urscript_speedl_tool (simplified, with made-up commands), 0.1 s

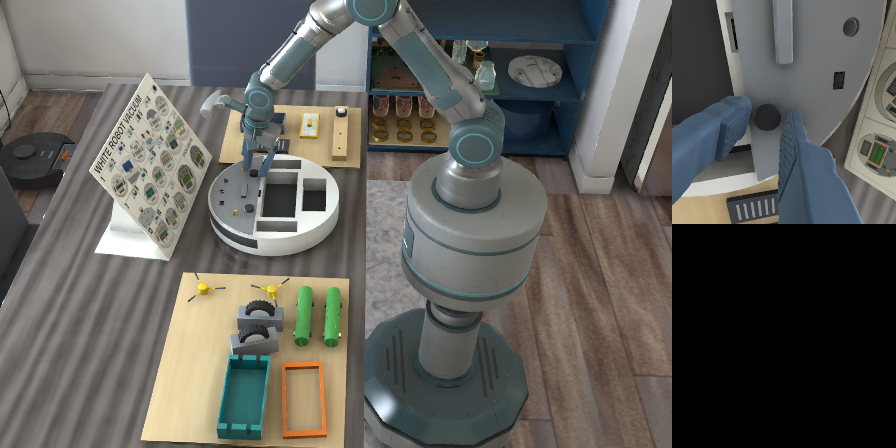R -205 1250 1597, -19 98 7, -92 -20 34, 30. Base. Camera 2103, 1 67 74, 100 -2 0

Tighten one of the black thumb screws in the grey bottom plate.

speedl(in_tool([0.022, 0.001, 0.003, 0.00, 0.38, -1.65]), a=5)
rq_move(169)
set_base([0.000, 0.000, 0.00])
